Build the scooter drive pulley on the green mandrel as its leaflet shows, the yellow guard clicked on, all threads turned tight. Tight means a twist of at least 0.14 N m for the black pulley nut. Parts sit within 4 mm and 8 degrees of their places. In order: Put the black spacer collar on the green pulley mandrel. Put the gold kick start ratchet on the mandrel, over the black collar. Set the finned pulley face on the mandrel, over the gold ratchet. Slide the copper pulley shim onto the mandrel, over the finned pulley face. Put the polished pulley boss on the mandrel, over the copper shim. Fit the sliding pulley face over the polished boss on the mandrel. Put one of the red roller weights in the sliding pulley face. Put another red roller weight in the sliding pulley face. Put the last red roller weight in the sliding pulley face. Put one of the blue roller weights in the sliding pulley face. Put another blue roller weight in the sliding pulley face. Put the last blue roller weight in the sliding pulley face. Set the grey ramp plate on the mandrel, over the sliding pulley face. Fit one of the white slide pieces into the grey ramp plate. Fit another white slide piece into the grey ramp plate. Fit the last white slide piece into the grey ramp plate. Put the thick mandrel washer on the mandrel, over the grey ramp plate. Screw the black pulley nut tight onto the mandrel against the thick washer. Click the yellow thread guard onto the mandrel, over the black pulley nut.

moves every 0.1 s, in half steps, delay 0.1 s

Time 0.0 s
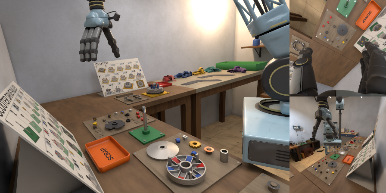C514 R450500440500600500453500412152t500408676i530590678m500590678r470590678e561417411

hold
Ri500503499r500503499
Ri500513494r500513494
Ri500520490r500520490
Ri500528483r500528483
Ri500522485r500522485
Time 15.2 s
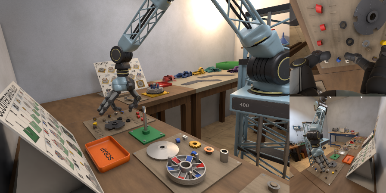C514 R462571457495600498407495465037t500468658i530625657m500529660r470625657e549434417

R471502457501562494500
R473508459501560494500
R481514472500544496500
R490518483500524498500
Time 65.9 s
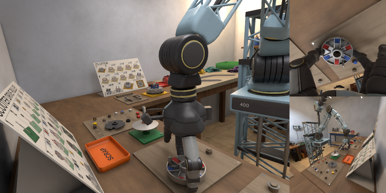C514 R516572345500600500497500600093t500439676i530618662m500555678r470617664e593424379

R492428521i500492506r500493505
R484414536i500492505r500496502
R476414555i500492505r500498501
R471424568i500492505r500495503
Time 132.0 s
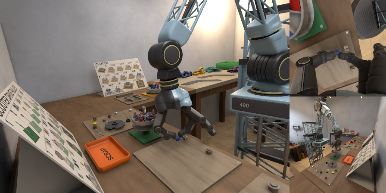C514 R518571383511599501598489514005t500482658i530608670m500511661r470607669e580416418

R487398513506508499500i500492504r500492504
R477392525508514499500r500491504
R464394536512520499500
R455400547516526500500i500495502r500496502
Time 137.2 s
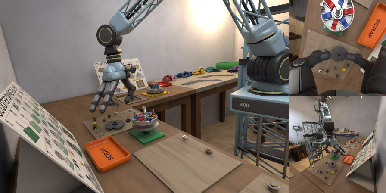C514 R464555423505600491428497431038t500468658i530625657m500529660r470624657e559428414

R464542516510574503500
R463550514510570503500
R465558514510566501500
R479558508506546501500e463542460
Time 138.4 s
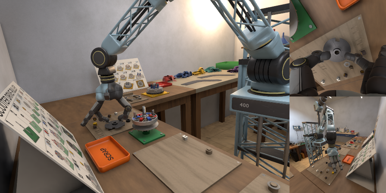C514 R454573427500600500400500494035t500469658i530625657m500528660r470624657e547440402

R500510500t500505500m500495500
R500510502m500495500
R500508502t500503500m500495500
Rm500495500
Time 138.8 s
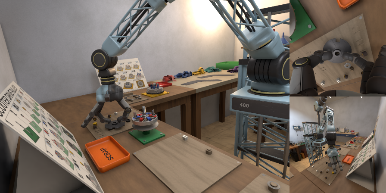C514 R454575427500600500400500494025t500474658i530625657m500522660r470624657e546441403

Rt500503500m500495500
Rt500504500m500495500
Rt500504500m500495500
Rt500504499m500500501
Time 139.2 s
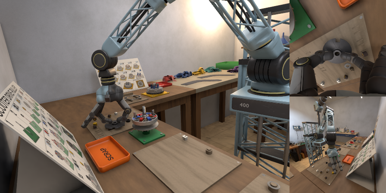C514 R454575427500600500400500494017t500477659i530625657m500517660r470624657e546441403

Rt500501498m500497498
Rt500503497i500497503m500493496r500495504
Rt500505496i500493506m500490494r500493506
Rt500505497i500492506m500490495r500492506
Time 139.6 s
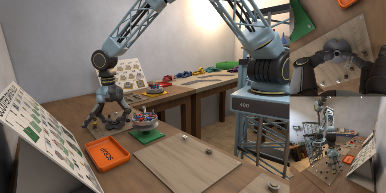C514 R454575427500600500400500494017t500477658i530622659m500517660r470621660e546441402

R502484500t500506497i500492506m500489495r500492506
R504464498i500492506r500492506
R509436493i500492505r500492505
R519414488500498500500i500492505r500492505
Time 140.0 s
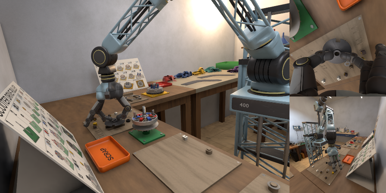C514 R455568426500600500400500494017t500477658i530612667m500517660r470611667e550438403

R536404478i500492505r500492505
R554406466i500492505r500492505
R567418456i500492505r500492505
R579432449i500492504r500492504
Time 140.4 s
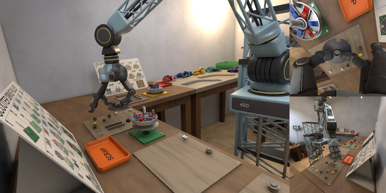C514 R465549420500600500400500493017t500477658i530602673m500517660r470601673e566426404

R586450446500498498500
R592466443
R584490446500498498500i500497501r500497501e573468502
R571514454
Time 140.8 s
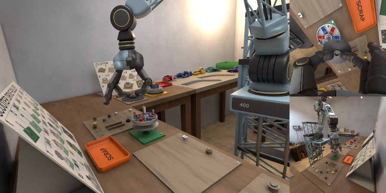C514 R483542409499600499400499492017t500477658i530596676m500517660r470596676e584417406

R543530471
R517532488
R502522498
R500508500
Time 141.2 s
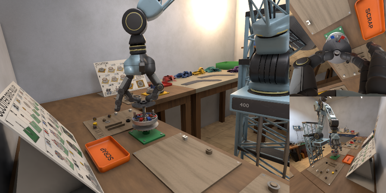C514 R489548405500600500400500492017t500477658i530595676m500517660r470594676e587416405

hold
hold
R500500502500494500500
R500502502500492500500
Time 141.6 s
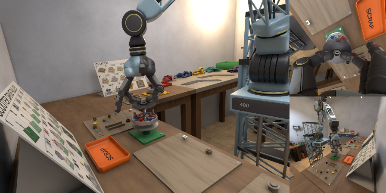C514 R489548405500600500400500490017t500477658i530595676m500517660r470594676e586416404

R500508502500494500500
R500518500
R500528500
R500534500
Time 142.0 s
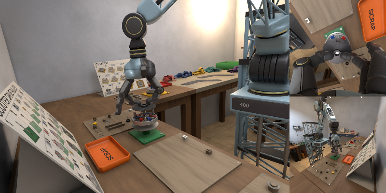C514 R489552405500600500401500488017t500477658i530595676m500517660r470594676e584417404

R500534498
R500528500
R500516502
hold
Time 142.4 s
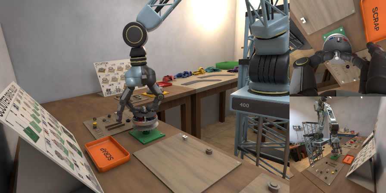C514 R489557405500600500401500487016t500476658i530595676m500516659r470594676e581419402

hold
R502500500
hold
hold
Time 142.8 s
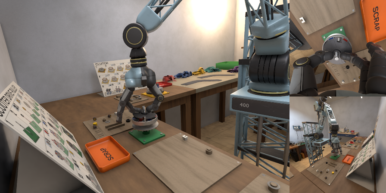C514 R489558405500600500401500488016t500476659i530595676m500516659r470594676e581419402

hold
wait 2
Rt500504498m500495498
R502500500500498500500t500499500m500499500
R502500500500500500500m500501500
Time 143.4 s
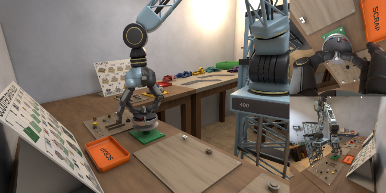C514 R489558405500600500401500487016t500476659i530595676m500516659r470594676e581419402

R502494500
R500478500t500498500m500501500
R502460500500496500500t500498500i500502499m500502500r500502499
R511442495500480500500t500496500i500515492m500507500r500515492
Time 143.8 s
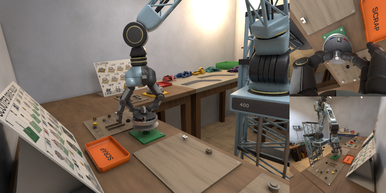C514 R489555405500600500401500487018t500475658i530595676m500517660r470594676e583418403

R525436487500460500500t500497500i500517491r500520489
R540454481500440500500t500499500i500516490r500517490
R547484474500426500500i500515489r500514490
R549506472500420498500i500513490r500512491
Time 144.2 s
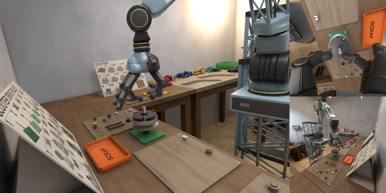C514 R495544402499600499411499455027t500473658i530612667m500523660r470613666e593412411

R551516472500418498500i500509494
R551524474500418500500i500505496r500505496
R553530474500418500500i500502498
R551536472500418500500r500501499
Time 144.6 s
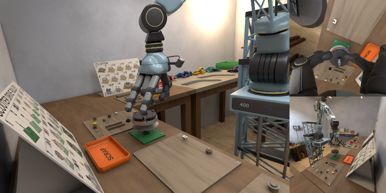C514 R506548396500600500452499412027t500473658i530623658m500524660r470624658e598410415

R551542472500418500500
R551550474500418498500
R551558474500420498500i500501500
R548568476500426500500
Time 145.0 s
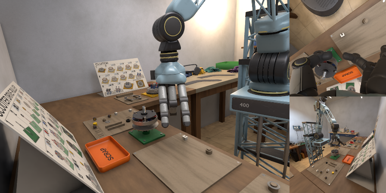C514 R517558391500600500511500401027t500473658i530624657m500524660r470625657e598410415

R542574479500436500500e473512473
R527568487500458500500e468514469
R513554492498478500500
R506528497
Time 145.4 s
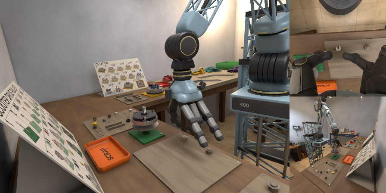C514 R524571387500600500547500412027t500473658i530625657m500524660r470625657e593412411

R502508500
hold
R498500502500500500500
Rt500502500m500499501
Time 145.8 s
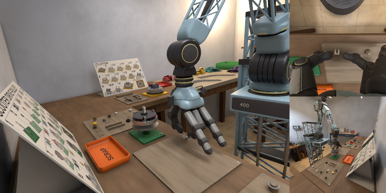C514 R525575387500600500550500414027t500473658i530625657m500524660r470625657e591413409

R500504500t500505500m500496501
R500506500t500505500
R500510500t500505500m500495500
R500510500m500494500
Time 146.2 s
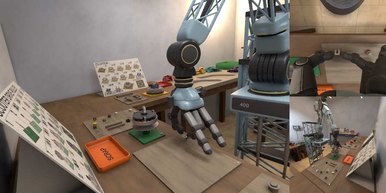C514 R525576387500600500550500414021t500477658i530625657m500521661r470625657e590414409

Rt500503500m500494500
R500504500t500503500m500494500
Rt500504499m500494499
Rt500504499m500494499
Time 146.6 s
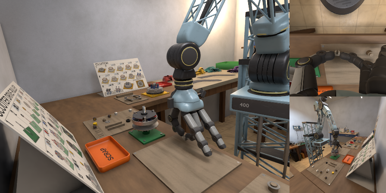C514 R524577387500600500550500414010t500480659i530625657m500514660r470625657e589414408

Rt500500499m500499499
Rt500501498i500498501m500496498r500498502
Rt500503497i500495504m500494496r500494505
Rt500504498i500493506r500493506
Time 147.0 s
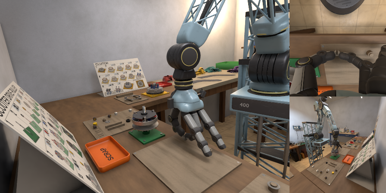C514 R524577387500600500550500414009t500480658i530623658m500512660r470624658e589414408

Rt500505497i500492506m500492496r500493506
R500496500i500492506r500492506
R500476502t500506497i500492506r500492506
R496448504i500492505r500492506
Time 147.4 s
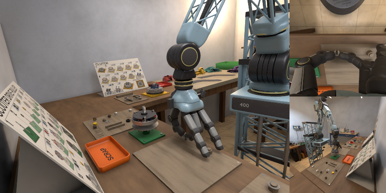C514 R524577387500600500550500414008t500481658i530614665m500512660r470614666e590414409

R485416512500498500500i500492505r500492505
R470396523500496500500i500492505r500494504
R452394542500494500500i500492505r500498501
R436404558500494500500i500492505r500497502
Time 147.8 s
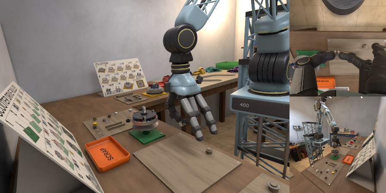C514 R520558390499600499552500415008t500481658i530605671m500512660r470606671e601409419

R418428572502492498500
R410454579502490498500
R419498570502492500500
R438534555500494502500i500499500r500500499
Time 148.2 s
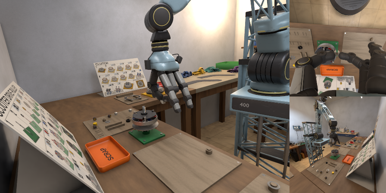C514 R504545405500600499558499418008t500481658i530598675m500512660r470604673e595410421

R465550530
R487544512i500499500r500499500
R502526500i500498501r500495502
hold
